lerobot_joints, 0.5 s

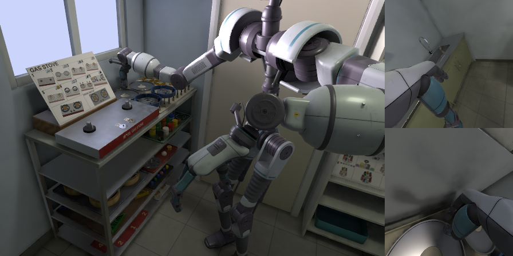R joints 31 41 43 58 -6 -84 47, 430 -973 43, 4 19 -98, -18 -96 -19, 15, tips 21 40 153, 30 76 155, 6 76 154. L joints 69 92 -64 131 61 -58 48, 520 422 292, 0 0 -100, -100 0 0, 119, tips 22 14 152, 30 -130 154, 6 -130 154. Torso joints 552. Base. Camera 776 829 755, -40 -77 -50, -90 42 7
{"right_j1.pos": 31.0, "right_j2.pos": 40.9, "right_j3.pos": 43.0, "right_j4.pos": 58.2, "right_j5.pos": -6.2, "right_j6.pos": -83.6, "right_j7.pos": 47.0, "right_grip.pos": 13, "right_thumb_x.pos": 21.2, "right_thumb_y.pos": 40.4, "right_thumb_z.pos": 153.0, "right_index_x.pos": 29.7, "right_index_y.pos": 75.5, "right_index_z.pos": 154.6, "right_middle_x.pos": 5.9, "right_middle_y.pos": 76.1, "right_middle_z.pos": 154.4, "left_j1.pos": 69.2, "left_j2.pos": 92.2, "left_j3.pos": -63.6, "left_j4.pos": 130.6, "left_j5.pos": 61.2, "left_j6.pos": -57.9, "left_j7.pos": 47.5, "left_grip.pos": 100, "left_thumb_x.pos": 21.6, "left_thumb_y.pos": 13.6, "left_thumb_z.pos": 151.9, "left_index_x.pos": 29.9, "left_index_y.pos": -129.6, "left_index_z.pos": 153.6, "left_middle_x.pos": 5.8, "left_middle_y.pos": -130.1, "left_middle_z.pos": 154.5, "t1.pos": 551.8, "forward.pos": 0.0, "left.pos": 0.0, "turn_left.pos": 0.0}

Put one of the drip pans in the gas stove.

{"right_j1.pos": 31.1, "right_j2.pos": 40.6, "right_j3.pos": 42.8, "right_j4.pos": 56.0, "right_j5.pos": -6.5, "right_j6.pos": -81.2, "right_j7.pos": 47.6, "right_grip.pos": 4, "right_thumb_x.pos": 21.2, "right_thumb_y.pos": 45.4, "right_thumb_z.pos": 153.0, "right_index_x.pos": 29.7, "right_index_y.pos": 69.2, "right_index_z.pos": 154.6, "right_middle_x.pos": 5.9, "right_middle_y.pos": 70.1, "right_middle_z.pos": 154.5, "left_j1.pos": 69.3, "left_j2.pos": 92.1, "left_j3.pos": -63.5, "left_j4.pos": 130.6, "left_j5.pos": 61.2, "left_j6.pos": -58.0, "left_j7.pos": 47.5, "left_grip.pos": 100, "left_thumb_x.pos": 21.6, "left_thumb_y.pos": 13.6, "left_thumb_z.pos": 151.9, "left_index_x.pos": 29.9, "left_index_y.pos": -129.6, "left_index_z.pos": 153.6, "left_middle_x.pos": 5.8, "left_middle_y.pos": -130.1, "left_middle_z.pos": 154.5, "t1.pos": 551.8, "forward.pos": -0.1, "left.pos": 0.0, "turn_left.pos": 0.0}
